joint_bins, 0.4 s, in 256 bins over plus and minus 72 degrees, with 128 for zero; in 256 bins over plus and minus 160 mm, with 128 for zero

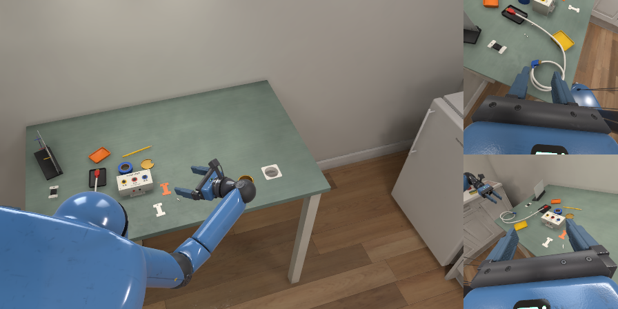R joints 40 22 81 74 -103 99, 559 -345 270, 47 82 -31, 87 -50 0, 94. L joints 27 8 90 50 -92 97, 526 256 134, 39 -66 -65, -86 -51 0, 45. Torso joints 845. Base. Camera -368 -456 1402, 68 -3 -74, -4 -100 0

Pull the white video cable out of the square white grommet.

128 128 128 128 128 128 255 130 128 133 128 123 131 121 128 128 128 128
